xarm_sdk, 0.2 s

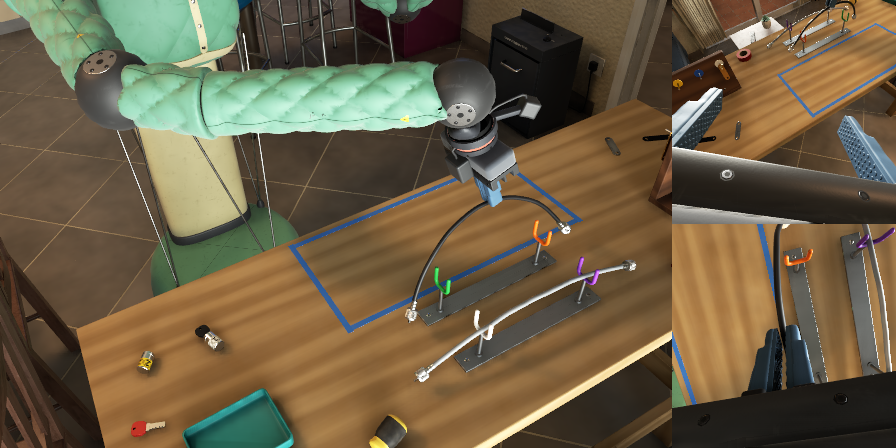R 949 260 993, 4 33 -94, 100 -1 3, 6. L 572 634 1154, 79 -39 -47, -57 -75 -33, 110. Camera 1470 -239 1587, -67 30 -68, 47 88 -7
right.set_servo_cartesian([949.4, 260.2, 993.5, 178.0, -19.5, 90.1])
right.set_gripper_position(46)
left.set_servo_cartesian([571.5, 634.4, 1153.5, -145.0, -54.6, -66.8])
left.set_gripper_position(850)

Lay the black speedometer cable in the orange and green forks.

right.set_servo_cartesian([966.8, 261.8, 1005.5, 177.8, -19.1, 90.8])
right.set_gripper_position(0)
left.set_servo_cartesian([571.7, 634.4, 1153.5, -145.0, -54.6, -66.8])
